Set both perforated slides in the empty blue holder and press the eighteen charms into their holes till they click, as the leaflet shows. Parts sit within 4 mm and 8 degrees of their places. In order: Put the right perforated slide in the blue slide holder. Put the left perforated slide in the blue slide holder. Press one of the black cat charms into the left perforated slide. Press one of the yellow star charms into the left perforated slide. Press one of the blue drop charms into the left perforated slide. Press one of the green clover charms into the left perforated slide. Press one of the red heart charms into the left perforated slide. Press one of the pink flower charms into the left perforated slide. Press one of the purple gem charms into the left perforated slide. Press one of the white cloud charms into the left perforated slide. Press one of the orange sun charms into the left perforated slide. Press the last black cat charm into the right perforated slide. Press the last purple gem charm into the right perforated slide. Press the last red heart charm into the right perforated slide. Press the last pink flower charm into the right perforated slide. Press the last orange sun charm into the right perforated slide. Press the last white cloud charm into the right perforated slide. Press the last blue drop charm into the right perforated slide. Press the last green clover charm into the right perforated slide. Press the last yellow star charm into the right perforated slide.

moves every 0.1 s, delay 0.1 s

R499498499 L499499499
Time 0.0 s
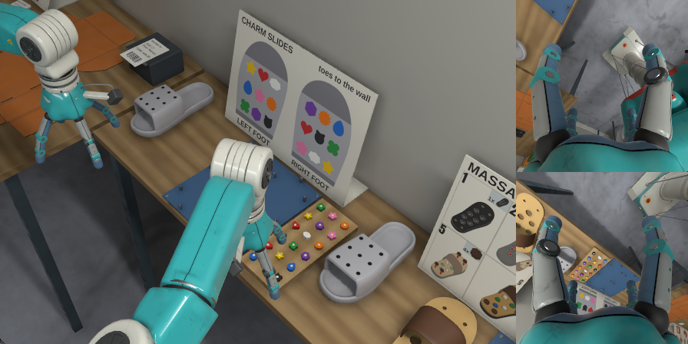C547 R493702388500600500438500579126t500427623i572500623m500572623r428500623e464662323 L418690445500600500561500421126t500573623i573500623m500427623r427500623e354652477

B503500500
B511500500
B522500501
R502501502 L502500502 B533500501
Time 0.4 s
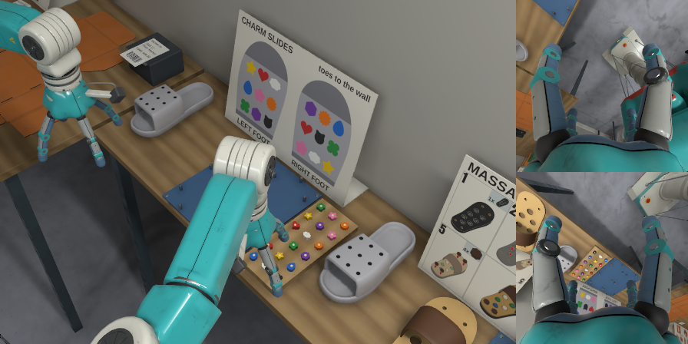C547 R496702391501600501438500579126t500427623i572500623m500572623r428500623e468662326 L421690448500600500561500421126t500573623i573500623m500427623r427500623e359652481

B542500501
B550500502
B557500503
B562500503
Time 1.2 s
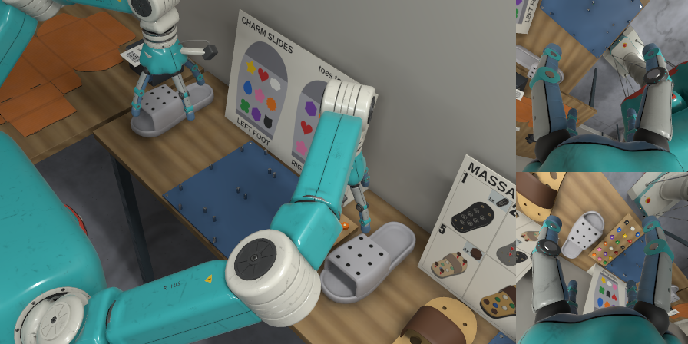C547 R536702424500600500437500578126t500427623i572500623m500572623r428500623e508663358 L460690480500600500562500422126t500573623i573500623m500427623r427500623e396652511

B558501499
B550501498
B542501498
B533501498
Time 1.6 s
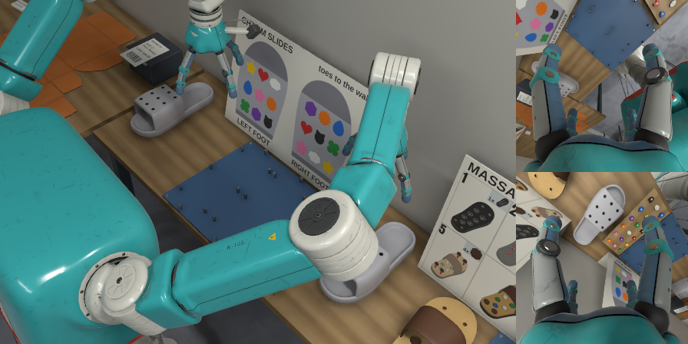C547 R553702439500600500437500578126t500427623i572500623m500572623r428500623e526662372 L477690494500600500562500422126t500573623i573500623m500427623r427500623e413652525

B521501498
B510501497
hold
hold
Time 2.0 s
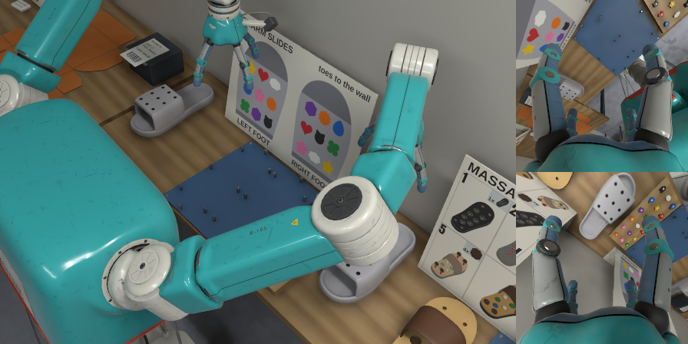C547 R558702441500600500437500578126t500427623i572500623m500572623r428500623e530662375 L482690497500600500562500422126t500573623i573500623m500427623r427500623e418652529

hold
hold
hold
hold
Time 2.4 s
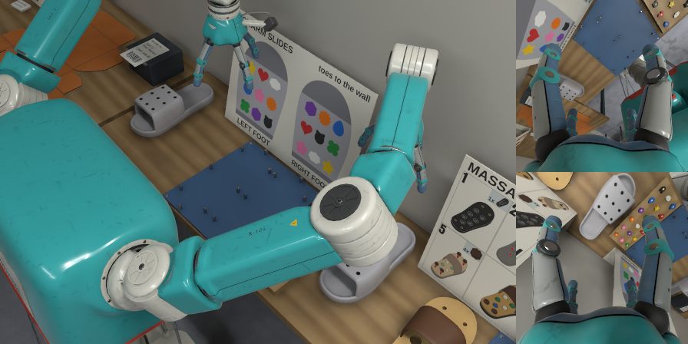C547 R558702442500600500437500578126t500427623i572500623m500572623r428500623e530663376 L482690497500600500562500422126t500573623i573500623m500427623r427500623e418652529

hold
hold
R499500499500498500500t500502500i498500500m500498500r502500500 L498500501500498500500t500497500i497500500m500503500r503500500
R498501498500495500500t500505500i495500500m500495500r505500500 L496501502500495500500t500495500i495500500m500505500r505500500
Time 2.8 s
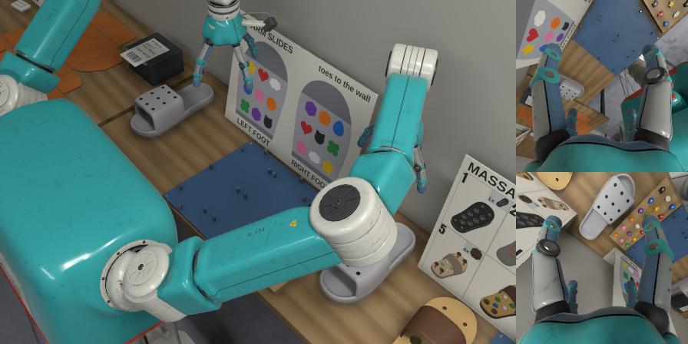C547 R558702441500600500437500578126t500427623i572500623m500572623r428500623e530663376 L482690497500600500562500422126t500573623i573500623m500427623r427500623e418652529

R498502498500490500500 L494504505500490500500t500495500i495500500m500505500r505500500
R498504497500486500500t500504500i496500500m500496500r504500500 L492507508500486500500t500496500i496500500m500504500r504500500
R497505497500483500500t500503500i496500500m500496500r504500500 L490508510500483500500t500497500i496500500m500504500r504500500
R497506497500481500500t500503500i496500500m500496500r504500500 L489508510500481500500t500497500i496500500m500504500r504500500
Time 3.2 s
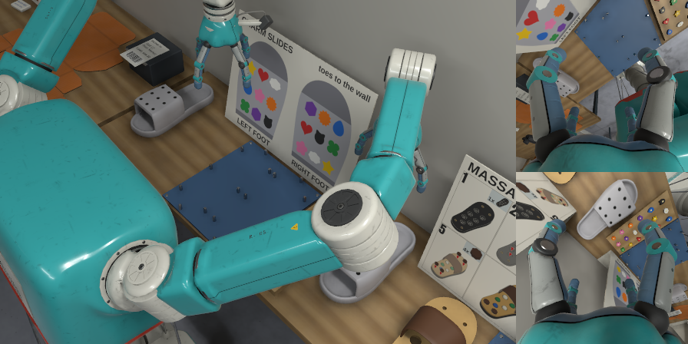C547 R557704440500600500425500566120t500433623i566500624m500566624r434500624e530664374 L479693500500600500574500433119t500566623i566500623m500434623r434500623e415652531

R497506496500481500500t500503500 L489508509500481500500t500497500
R497507496501481500500t500500501 L489509510500481500500t500499501i497500501m500503501r503500501
R497506497501481500500t500504501i492500501m500492501r508500501 L489509510500482500500t500495501i491500501m500509501r509500501
R497506496500482500500t500500499i499500500m500499500r501500500 L489509510500482500500t500501500i499500500m500501500r501500500
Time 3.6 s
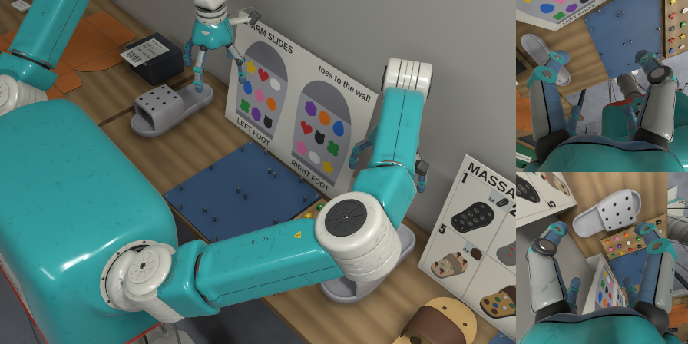C547 R556708439500600501408500538112t500436624i562500624m500562624r438500624e531666371 L474698505500600500592500460110t500563624i561500624m500439624r439500624e409652536

R497506496500482500500t500505500i493500501m500493501r507500501 L490508510500481500500t500496500i494500500m500506500r506500500e487497505
R497506496500481500500t500499499i503500499m500503499r497500499 L489508510500481500500t500501499i505500499m500495499r495500499
R497506496500481500500 L489508510501482500500t500501499i504500499m500496499r496500499
R497506497500481500500 L489509511501481500500
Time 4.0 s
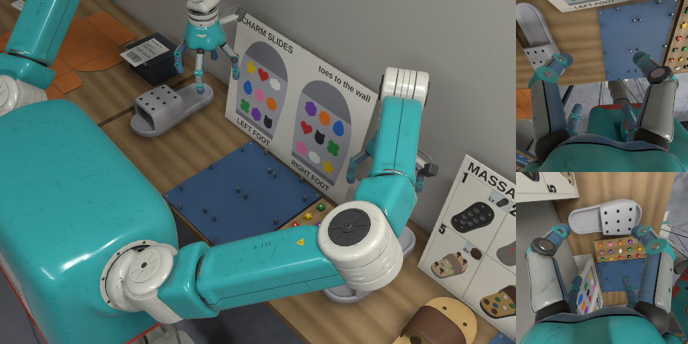C547 R555711438500600500401500511109t500438623i560500624m500560624r440500624e532668369 L469702510500600500599500488109t500562623i561500624m500439624r439500624e403652539

R497507497500481500500 L490509510500481500500
R497507496500482500500 L490508509500482500500
R497506496500482500500i501500500m500501500r499500500 L489508510500481500500
R497506496500481500500 L489509510500481500500
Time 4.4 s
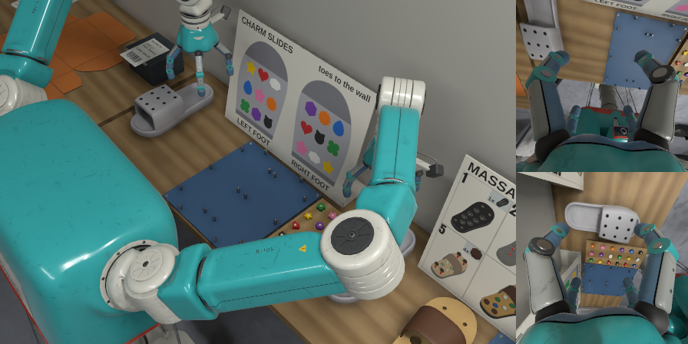C547 R554715436500600500401500483112t500437623i562500623m500562623r438500623e533670367 L465707514500600500599500517112t500563623i562500623m500438623r438500623e398652541

R497506497500481500500e500502495 L489509510500481500500
R497506497500481500500e499500495 L489509510500481500500
R497506496501482500500 L489508510500482500500
R497507496500481500500 L489509511500482500500
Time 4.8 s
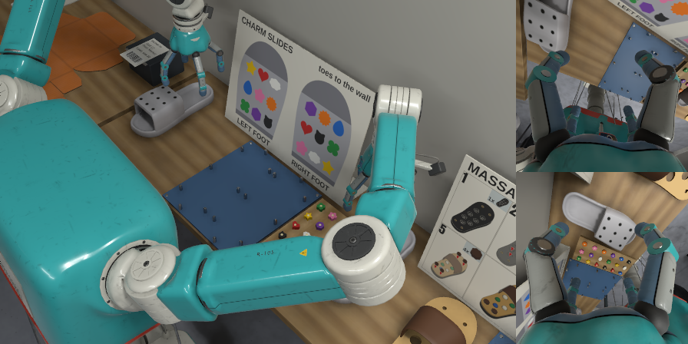C547 R553718435500600500409500459112t500437623i563500623m500563623r437500623e533671366 L461711518500600500591500541112t500563623i562500623m500438623r438500623e394652543

R497506497500481500500 L490509510500481500500
R497506497500481500500 L490509510500481500500e489499502
R497506496500482500500 L489508510501481500500
R497506496500482500500 L489508510501481500500
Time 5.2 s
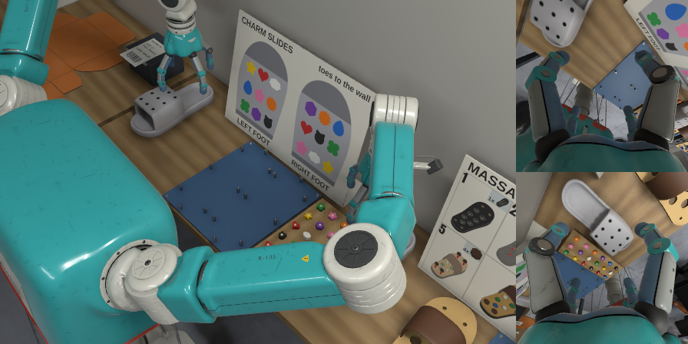C547 R552722434500600500427500432112t500437623i563500623m500563623r437500623e534673364 L456716524500600500573500568112t500563623i562500623m500438623r438500623e388653545

R497507496500481500500 L489509510500482500500
R497507497500481500500 L490509511500482500500
R497506497500481500500 L489508510500482500500
R497506496500481500500 L489508510500481500500
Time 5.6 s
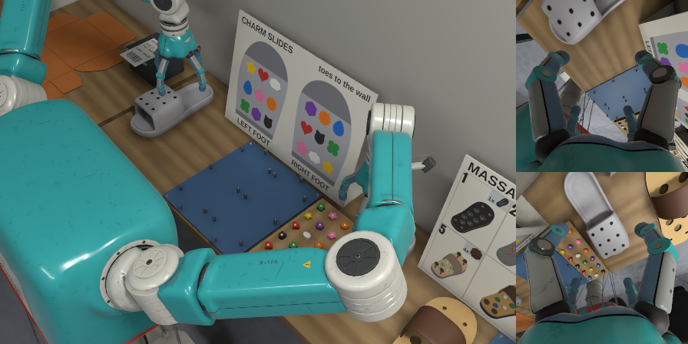C547 R551725433500600500449500414112t500437623i563500623m500563623r437500623e534675362 L452720528500600500552500585112t500563623i562500623m500438623r438500623e383654547

R497506496501482500500 L489509510500481500500
R497506496501482500500 L490509510500481500500
R497507496500481500500 L489509510500481500500e491500501
R497506497500481500500 L489509510500481500500e490500501
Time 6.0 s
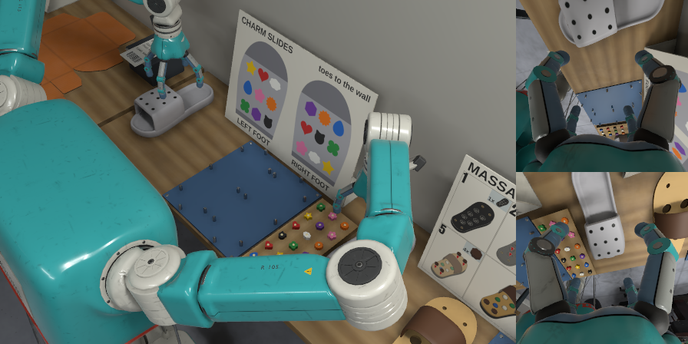C547 R550728431500600500472500404112t500437623i563500623m500563623r437500623e534677360 L448724532500600500529500596112t500563623i562500623m500438623r438500623e379655548

R497506497500481500500 L489508510501482500500
R498507496500482500500 L490508510501482500500
R498506496500482500500 L490509510500481500500
R497506496500481500500 L489509510500481500500
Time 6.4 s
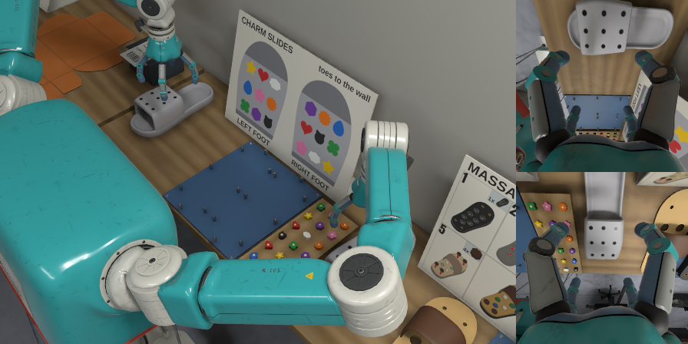C547 R550732430500600500504500400112t500437623i563500623m500563623r437500623e535679359 L443729537500600500497500600112t500563623i562500623m500438623r438500623e374656549

R497506497500481500500 L489509511500481500500
R497506497500482500500 L489508510500482500500
R497507496500481500500e499501496 L489509510500482500500
R497507496500481500500e499500497 L490509510500481500500
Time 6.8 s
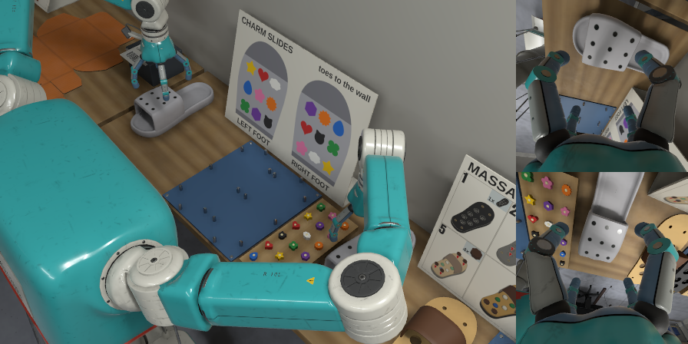C547 R548735428500600500532500405112t500437623i563500623m500563623r437500623e535680357 L439734542500600500469500595112t500563623i562500623m500438623r438500623e370659550

R497506497500482500500 L489509510500481500500e490510505
R497506497500482500500 L489508510500482500500
R497506497500482500500 L490508510500483500500
R498505496500484500500 L491507509501484500500
